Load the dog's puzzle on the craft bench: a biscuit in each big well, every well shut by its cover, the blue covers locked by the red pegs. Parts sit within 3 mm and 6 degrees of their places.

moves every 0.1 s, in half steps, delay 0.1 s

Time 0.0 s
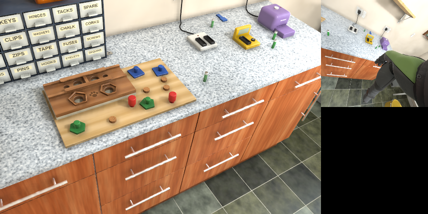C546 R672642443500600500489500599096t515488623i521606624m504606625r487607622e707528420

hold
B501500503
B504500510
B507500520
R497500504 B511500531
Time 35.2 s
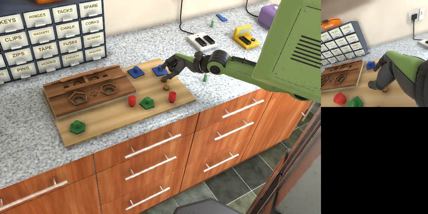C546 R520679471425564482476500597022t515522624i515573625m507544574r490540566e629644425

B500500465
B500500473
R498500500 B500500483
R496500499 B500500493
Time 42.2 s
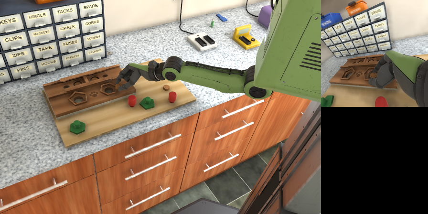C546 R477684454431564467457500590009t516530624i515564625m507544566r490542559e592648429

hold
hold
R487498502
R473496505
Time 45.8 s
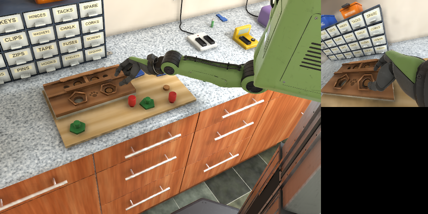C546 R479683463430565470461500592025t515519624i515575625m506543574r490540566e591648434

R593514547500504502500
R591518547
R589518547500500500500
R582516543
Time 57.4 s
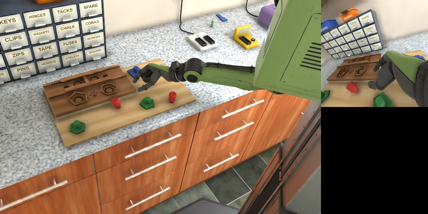C546 R494684457428560467458500591021t515522624i515572626m507543574r490541566e611646433

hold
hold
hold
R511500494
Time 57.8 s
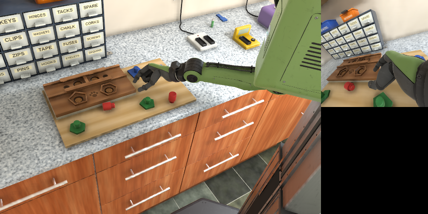C546 R494684457428560467458500591021t515522624i515572626m507543574r490541566e610646433

R525502486500498500500
R541506475500496498500
R548510468500496498500
R545522465
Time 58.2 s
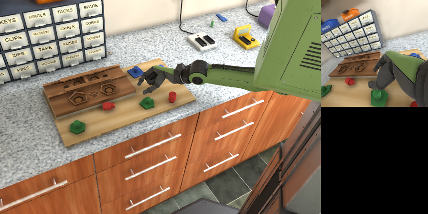C546 R500685453429561466457500590021t515522624i515572626m507543574r490541566e615645431

R530532469500498500500
R512534480
R500528488
R497518495
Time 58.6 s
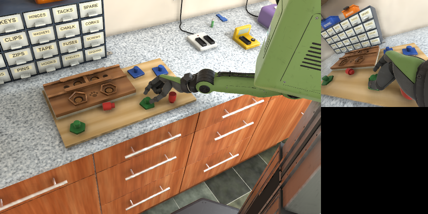C546 R505691448429561464455501589021t515522624i515572626m507543574r490541566e620644426

R498510498
hold
R500500500
Rt500504500i500495500
Rt500508500i500491500
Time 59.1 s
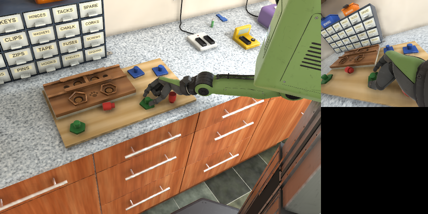C546 R505693448429561464455501589021t515522624i515572626m507543574r490541566e619644425

Rt500505499i500494499m500500499
Rt500502500i500496500m499500500
R500500500500500500500t500503500i500496500
hold
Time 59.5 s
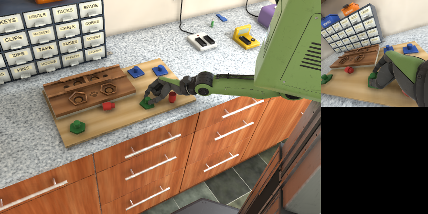C546 R505693448429561464455501590011t515528624i515564625m506544574r490541566e619644425

Rt500504500
Rt500502500i500496499
Rt500506498i501491497m501500498r500500499
Rt501510497i502487496m501500497r500500497
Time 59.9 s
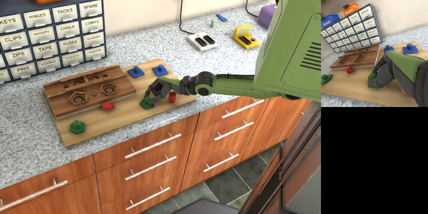C546 R505693448429561464455501590009t515529625i515563626m506543574r490541566e618644425

Rt501511496m500500497
Rt501512497m500500497r500500497
Rm500500497r500500497
Rm500500497
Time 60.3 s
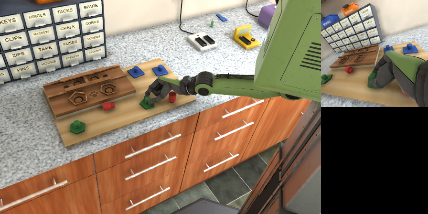C546 R505693448429561464455501590008t515529624i516561625m506544571r490541562e618644425

Rm500500497r500500497
R500496500
R500484500m500500497r500501497
R500468500500500498500
